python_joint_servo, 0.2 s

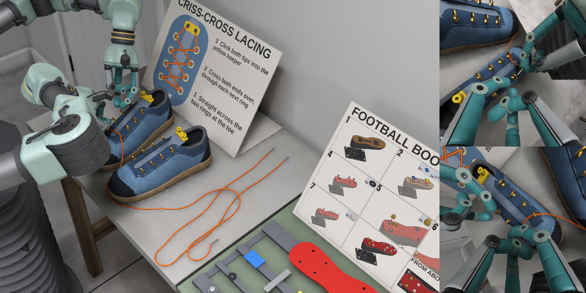R joints 108 9 -98 121 -138 84 49, 442 105 104, 47 34 -81, -53 -63 -57, 7, tips 0 24 111, 6 2 145, -4 2 145. L joints 98 43 -90 90 -84 101 -135, 481 143 122, -25 -49 -83, -81 -36 46, 21, tips 0 -28 101, 11 -7 146, -12 -7 146. Torso joints 202. Base. Camera 460 -954 1000, 18 69 -70, 97 -26 0
right.servo_j([1.878, 0.149, -1.706, 2.112, -2.411, 1.459, 0.860])
right.gripper.move(0.007)
right.move_thumb(0.000, 0.024, 0.111)
right.move_index(0.006, 0.002, 0.145)
right.move_middle(-0.004, 0.002, 0.145)
left.servo_j([1.716, 0.742, -1.563, 1.565, -1.466, 1.763, -2.350])
left.gripper.move(0.021)
left.move_thumb(0.000, -0.028, 0.101)
left.move_index(0.011, -0.007, 0.146)
left.move_middle(-0.012, -0.007, 0.146)
torso.move(0.202)
base.move(0.000, 0.000, 0.000)

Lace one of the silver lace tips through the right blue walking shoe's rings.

right.servo_j([1.920, 0.089, -1.739, 2.066, -2.376, 1.503, 0.816])
right.gripper.move(0.018)
right.move_index(-0.012, -0.004, 0.134)
right.move_middle(0.015, 0.002, 0.133)
left.servo_j([1.712, 0.732, -1.567, 1.543, -1.457, 1.779, -2.369])
left.move_thumb(0.000, -0.028, 0.100)
left.move_index(0.012, -0.007, 0.146)
left.move_middle(-0.012, -0.008, 0.146)
